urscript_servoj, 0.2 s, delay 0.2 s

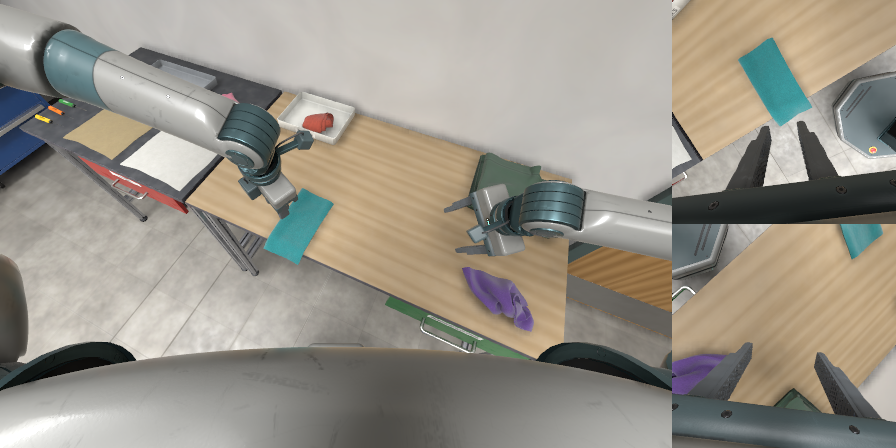R joints 49 69 -75 142 42 -74 -30, 443 -293 1026, 38 11 -92, 89 24 39, 90. L joints 98 31 -115 133 69 -76 56, 473 135 1082, 21 5 -98, -74 -65 -19, 38. Torso joints 900. Base. Head 0 60. Camera 122 -1 1608, 50 0 -87, 0 -100 0
servoj([0.8532, 1.2119, -1.3171, 2.4856, 0.7409, -1.2885, -0.5165]) # right
rq_move(76) # right
servoj([1.7151, 0.5451, -2.0096, 2.3236, 1.2081, -1.3245, 0.9766]) # left
rq_move(179) # left
set_torso([0.900])
set_base([0.000, 0.000, 0.0000])
set_head([0.0011, 1.0452])

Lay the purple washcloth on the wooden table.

servoj([0.7293, 1.2784, -1.3483, 2.4675, 0.6003, -1.2134, -0.4092]) # right
rq_move(58) # right
servoj([1.7094, 0.6486, -2.0132, 2.3109, 1.2050, -1.2091, 0.7687]) # left
rq_move(173) # left
set_base([0.000, 0.000, 0.0006])
